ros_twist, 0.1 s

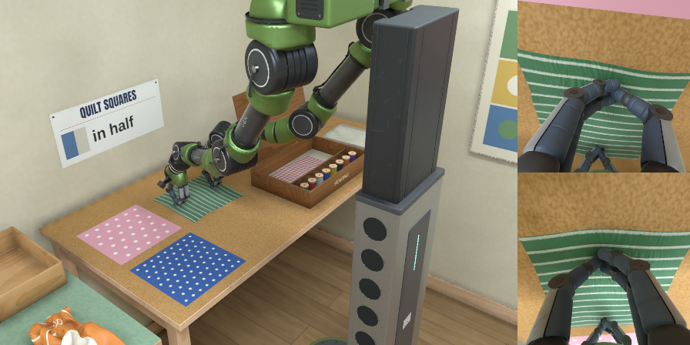R 677 -97 18, -2 0 -100, -100 0 2, 0, tips 0 -10 146, 12 1 147, -12 0 147. L 676 74 13, -3 0 -100, 100 0 -3, 0, tips 0 17 140, 12 13 139, -12 12 138. Base. Camera -569 1041 965, 58 -66 -48, -76 -65 -4

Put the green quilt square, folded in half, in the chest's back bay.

right_twist: {linear: {x: -0.003, y: 0.000, z: 0.003}, angular: {x: 0.00, y: 0.00, z: 0.00}}
right_gripper: {position: 0.000}
right_thumb: {thumb_x: 0.000, thumb_y: 0.023, thumb_z: 0.003}
right_index: {index_x: 0.000, index_y: 0.000, index_z: 0.000}
right_middle: {middle_x: 0.000, middle_y: 0.000, middle_z: 0.000}
left_twist: {linear: {x: -0.003, y: 0.000, z: 0.002}, angular: {x: 0.00, y: 0.00, z: 0.00}}
left_gripper: {position: 0.000}
left_thumb: {thumb_x: 0.000, thumb_y: 0.000, thumb_z: 0.000}
left_index: {index_x: 0.000, index_y: 0.000, index_z: 0.000}
left_middle: {middle_x: 0.000, middle_y: 0.000, middle_z: 0.000}
cmd_vel: {linear: {x: 0.000, y: 0.000}, angular: {z: 0.00}}
